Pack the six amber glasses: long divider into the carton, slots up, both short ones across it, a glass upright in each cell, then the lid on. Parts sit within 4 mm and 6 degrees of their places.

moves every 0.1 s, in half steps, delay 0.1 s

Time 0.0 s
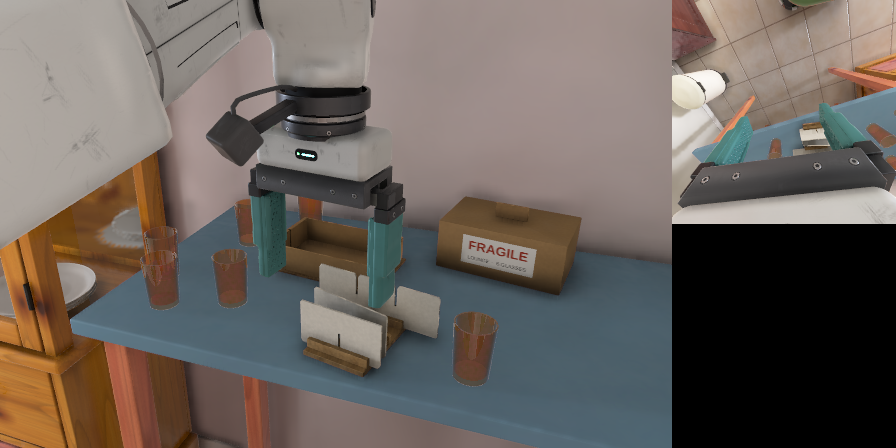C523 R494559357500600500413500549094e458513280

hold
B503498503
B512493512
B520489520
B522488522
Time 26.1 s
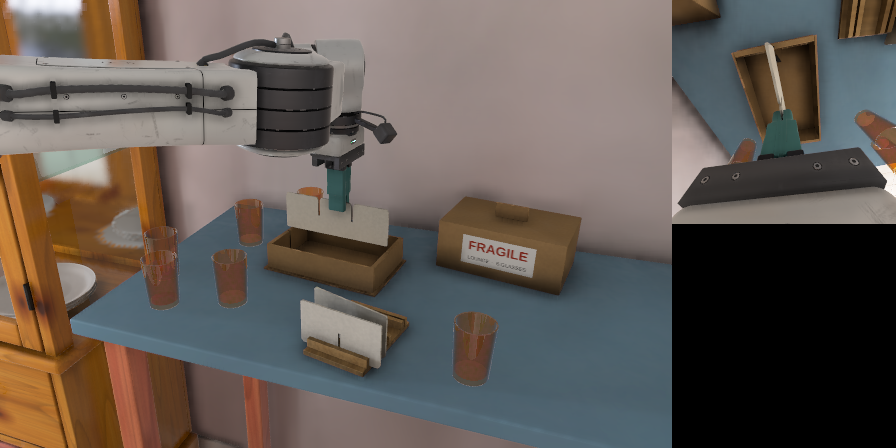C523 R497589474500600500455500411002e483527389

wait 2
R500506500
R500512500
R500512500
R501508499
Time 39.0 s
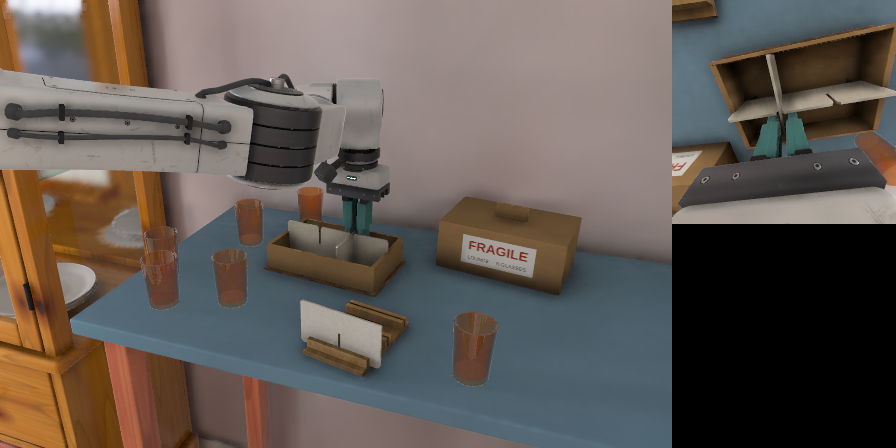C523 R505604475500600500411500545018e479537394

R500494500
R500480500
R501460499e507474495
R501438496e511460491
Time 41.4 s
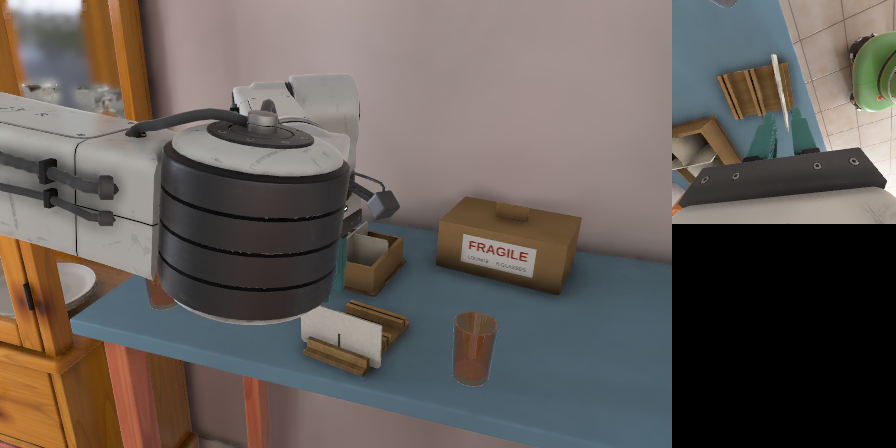C523 R493592410501600500448500415024e485530324

R500506500
hold
hold
hold
R499520501e500506503
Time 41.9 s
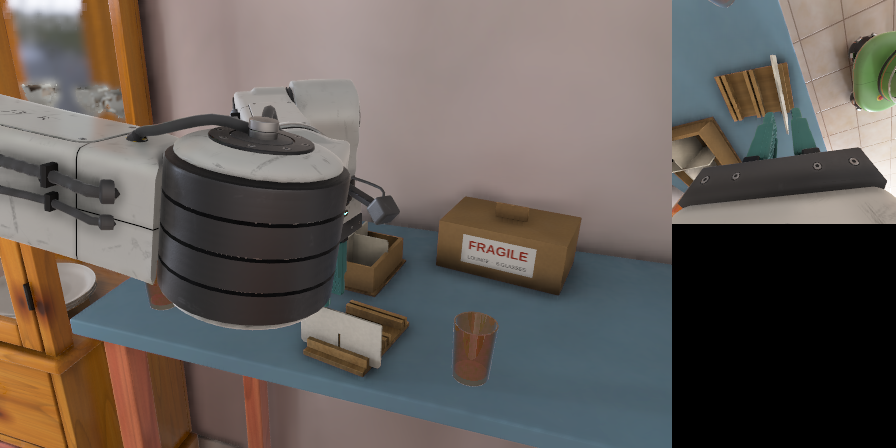C523 R493594410500600500448500415024e484531324

R499538501e499516504
R499544501
R500536500
R500522500
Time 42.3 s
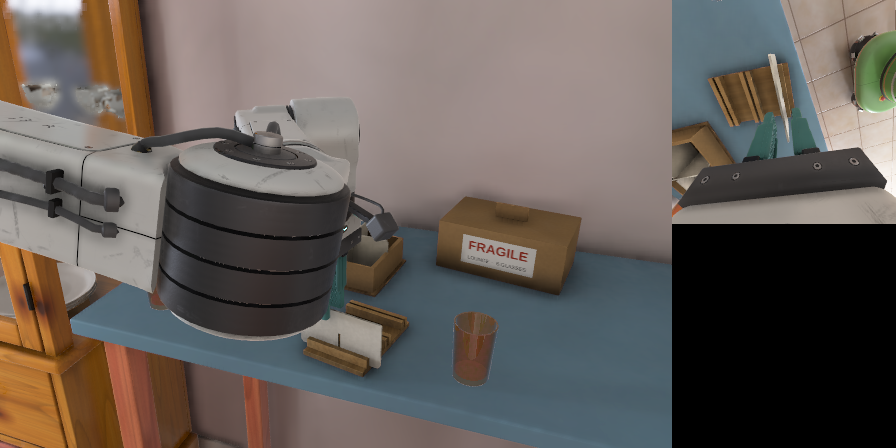C523 R493600410500600500447500415024e484534325

hold
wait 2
R500500500500500500476
hold
hold
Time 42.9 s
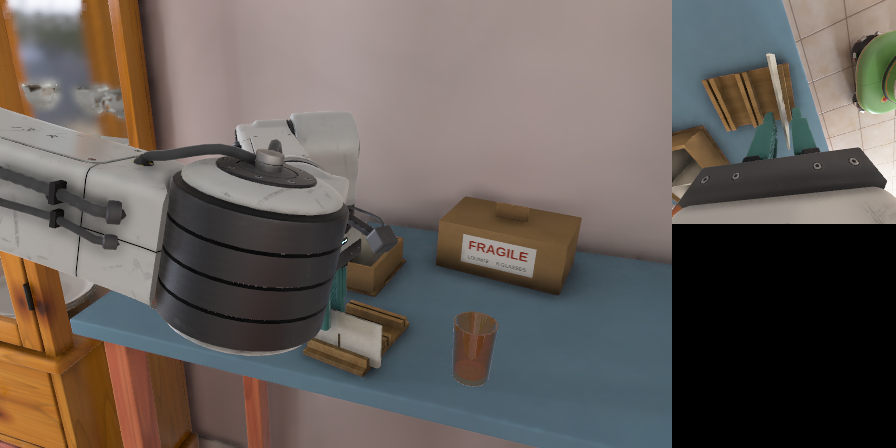C523 R493603410500600500448500415024e484536325

hold
hold
hold
hold
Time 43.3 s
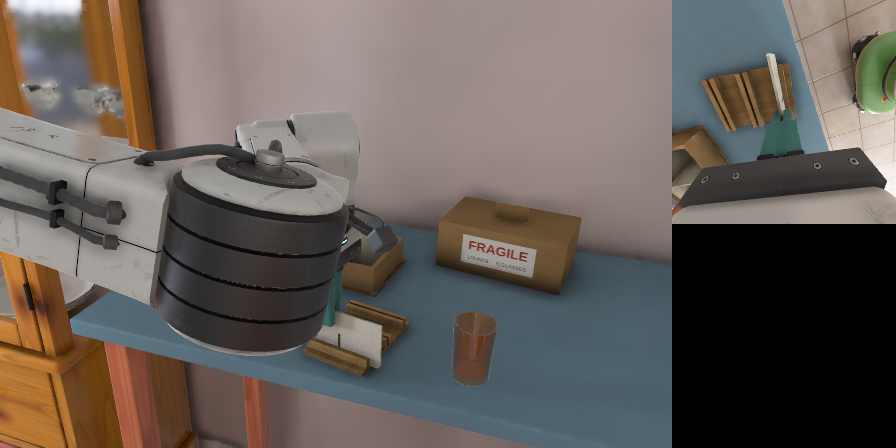C523 R493603410500600500448500415002e484536325

hold
R500490500
R500472500
R500454508
R498440523500502500500
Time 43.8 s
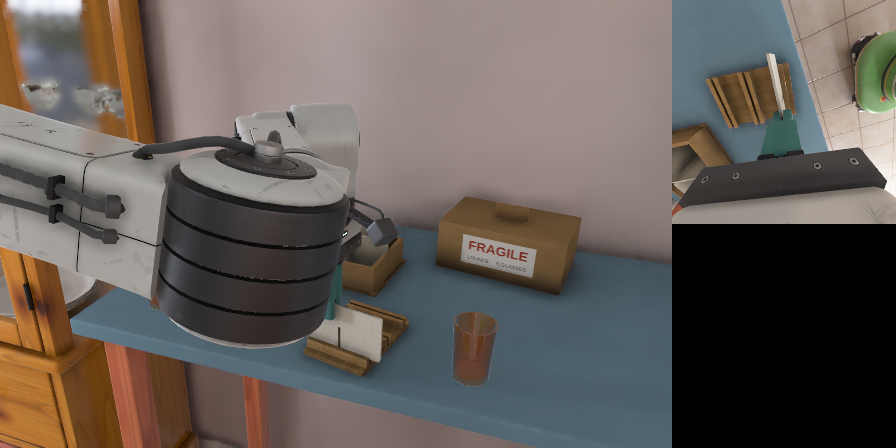C523 R493599410501600500447500415002e484534325

R498444547499512501500
R497460570500530503500e519480568
R496478585500546500500e519486584
R498484589501556499500
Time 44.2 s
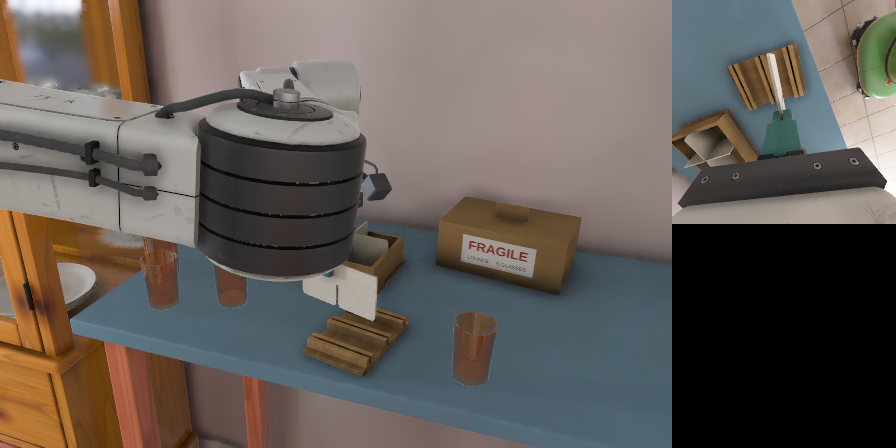C523 R493589422499600500436499424002e487529333

R498486589501560499500
R498488587500562500500
R498490587500562500500
R498488587501562499500e496496585
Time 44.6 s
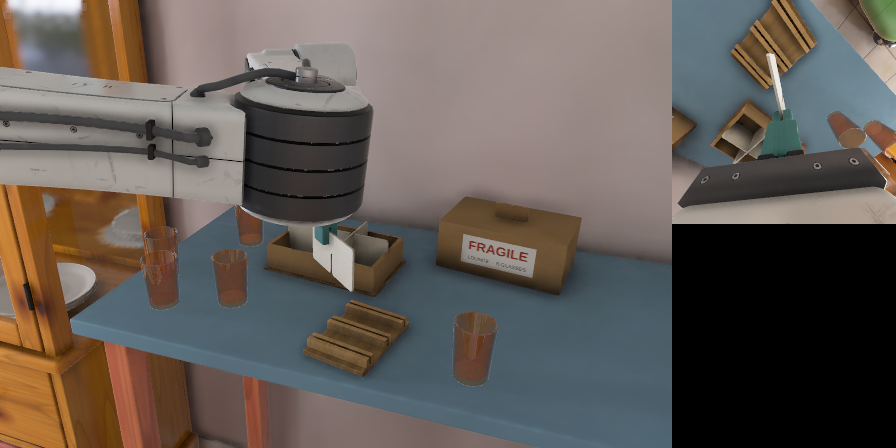C523 R492587440500600499409499458002e490529352

R496488588501562499500e492492587
R498486589503562500500e489488584
R498488587501562501500
R498486587500564500500
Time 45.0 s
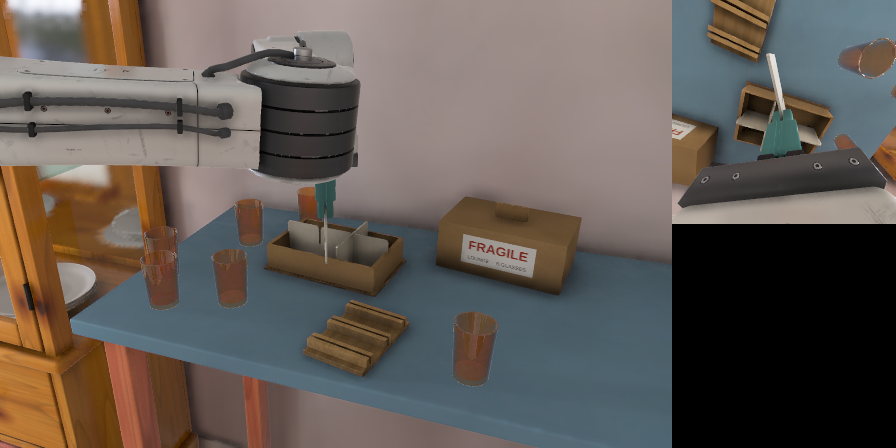C523 R492584461499600500400499508002e487527375

R498488587501558499500
R498490584501548499500
R500494569501534499500
R499502552501518499500
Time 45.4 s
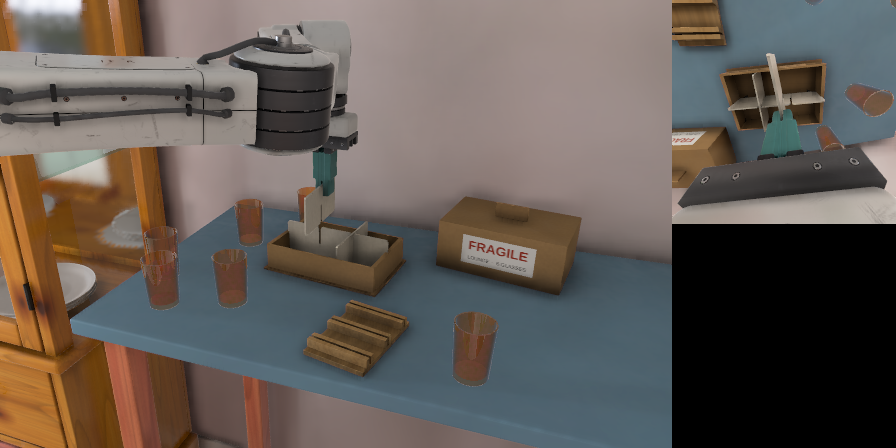C523 R492582477499600500408500540002e483526389

R500508533501508499500
R499510513500502500500e492500515
R500508503e497498503
R500506500e500498500
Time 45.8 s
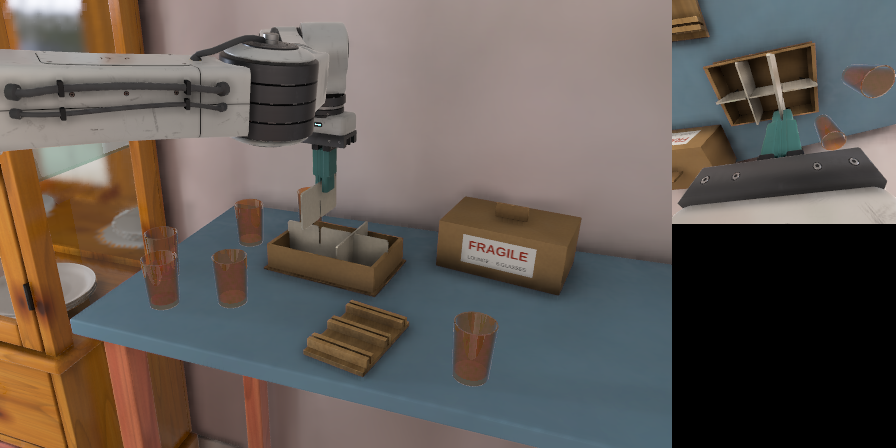C523 R492584482500600500411500545002e479527397

R499506499
hold
hold
hold
hold
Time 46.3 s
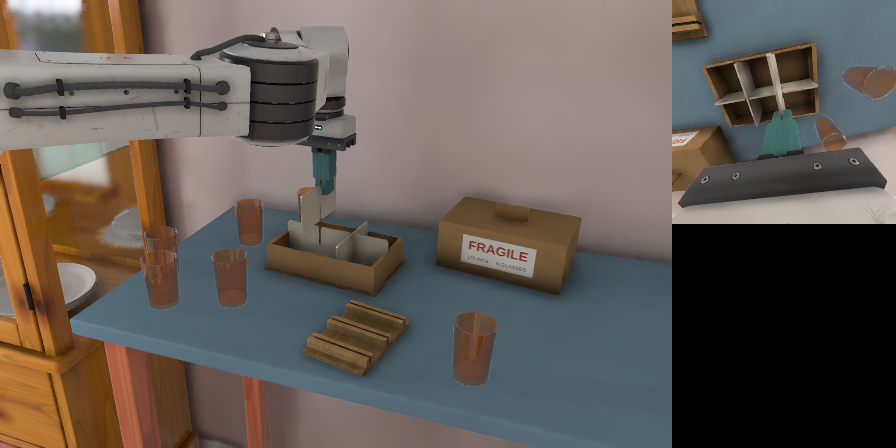C523 R491585482500600500411500545002e479526397

R501512499
R501526499
R501542499
R499548499
R499552499
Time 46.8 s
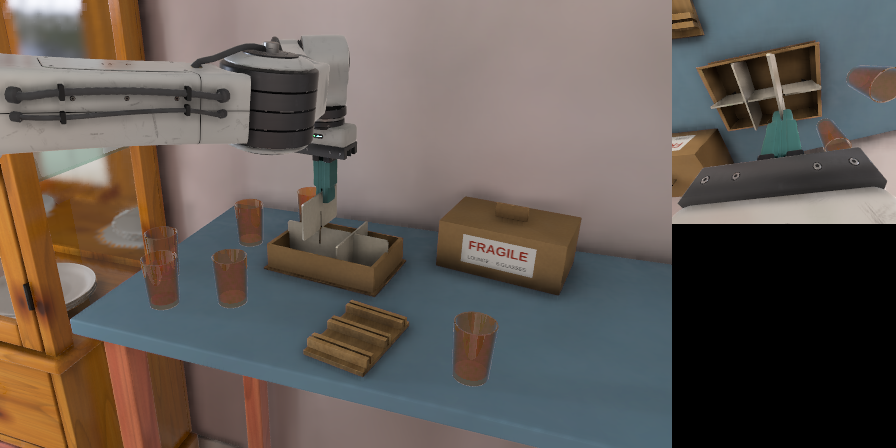C523 R492589482500600500411500545002e479529397

R499554499
R500548500
R500542500e495518503
R500532500e496512504
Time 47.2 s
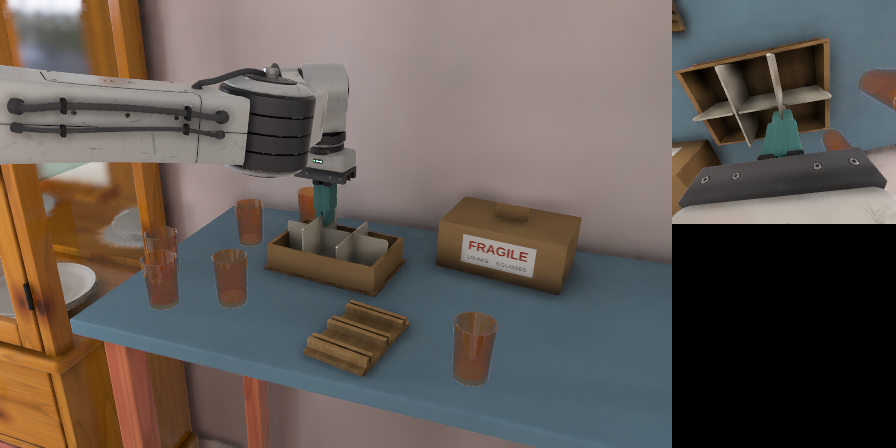C523 R492600482500600500411500545002e477535397

R500522500e497508503
R500512500
hold
hold
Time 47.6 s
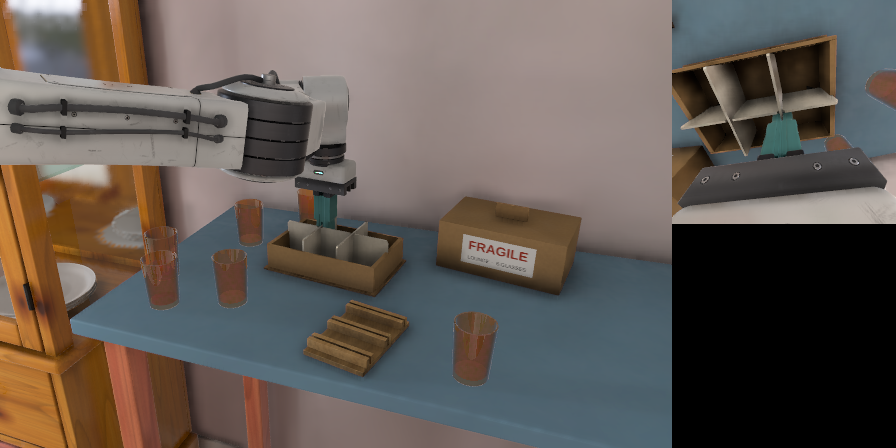C523 R492604482500600500411500545002e477537398

R499506499500500500540
R499502499500500500540
R499500499501500499540
R499500499500500500540
R500498500500500500540
R500496500500500500540
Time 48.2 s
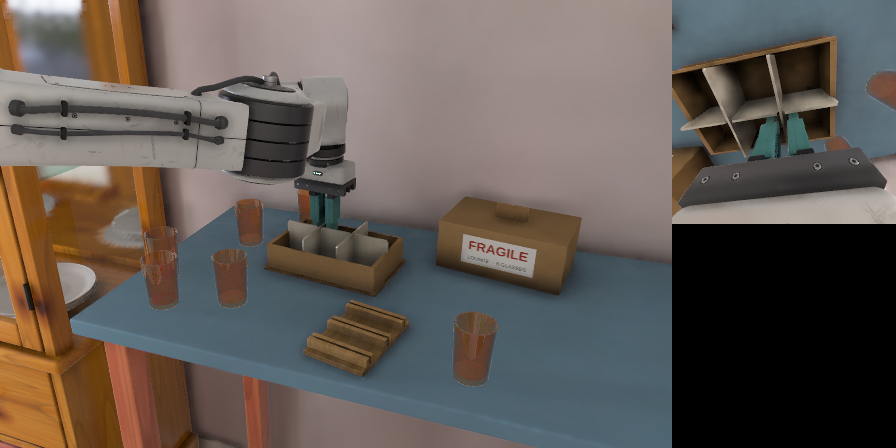C523 R491604482500600500411500545020e477537398

R500482500500500500540
R500464500500500500539
R500442500
R496432502
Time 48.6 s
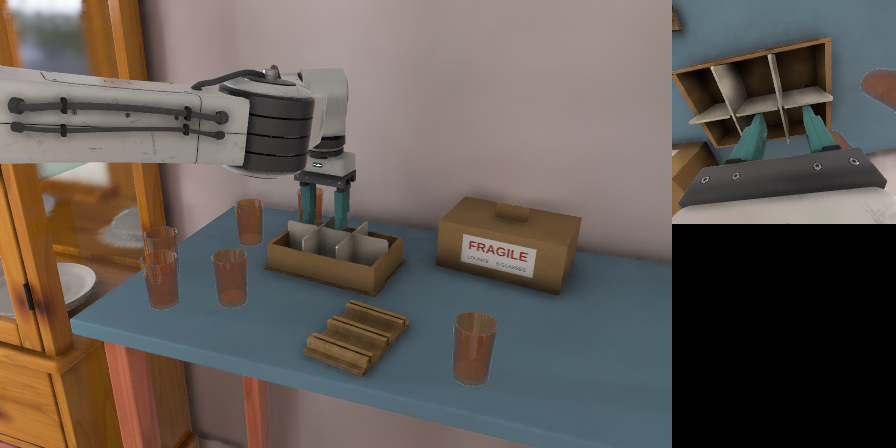C523 R491599482500600500411500545056e477535398

R479442508e502468504
R460462518e496472510
R438482528
R421494534
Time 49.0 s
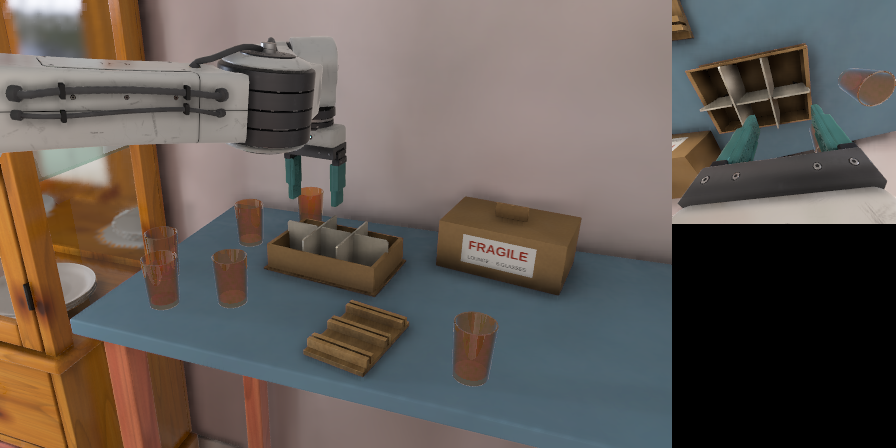C523 R486589485500600500411500545073e478529398

R412498539
R409500539e474500538
R412500539
R420502536
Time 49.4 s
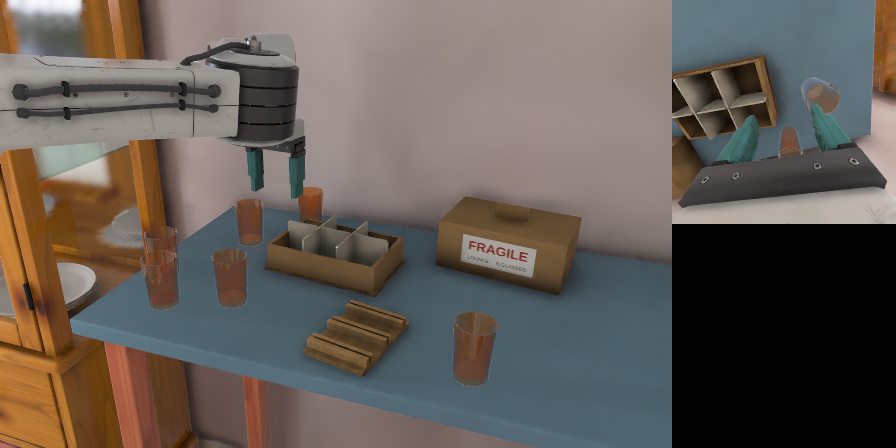C523 R467588493500600500411500545073e473529406

R439508526
R461512516
R482512508
R492510503
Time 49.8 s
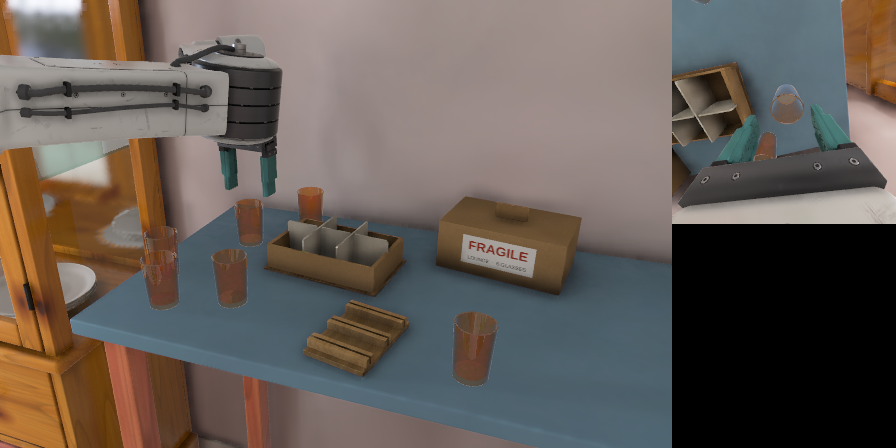C523 R456590498500600500411500545073e468531413

R500508500
R501506499
hold
hold
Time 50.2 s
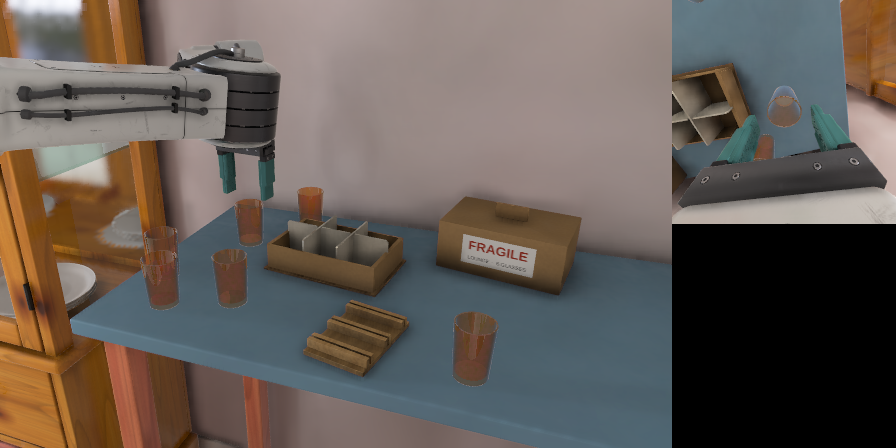C523 R456592498500600500411500545073e467532413

R500500500
hold
R500502500
R500514500
R499528499e499510499
R499534499e497514500
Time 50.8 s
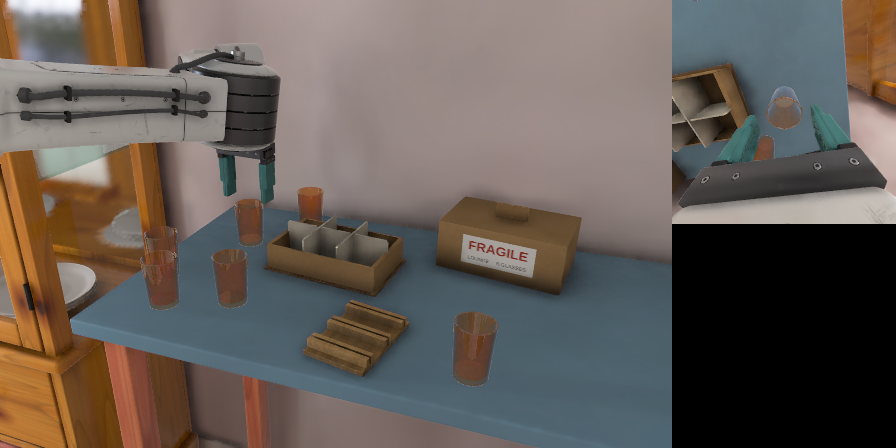C523 R456595498500600500411500545073e467533413

R500528500e497510500
R500516500
hold
hold
